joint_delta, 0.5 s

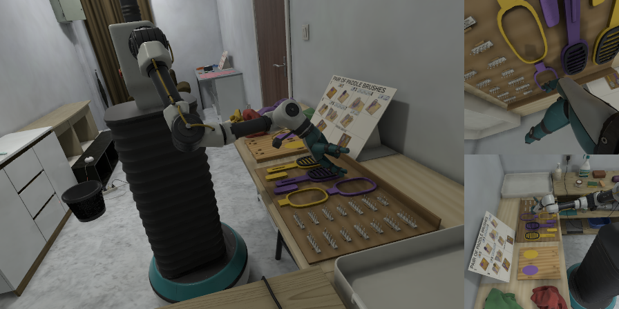R joints 0 40 90 7 -58 -92, 442 -605 132, 43 -87 -23, 28 38 -88, 96, tips 15 -12 123, 23 106 124, 6 106 125, -10 40 67, -21 39 59. Torso joints 413. Base. Camera -71 -1140 525, 28 86 -42, 92 -36 -14

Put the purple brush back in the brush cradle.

R571528445775357523500t500500500i499500500m499500500r500500500l500500500 B500500500
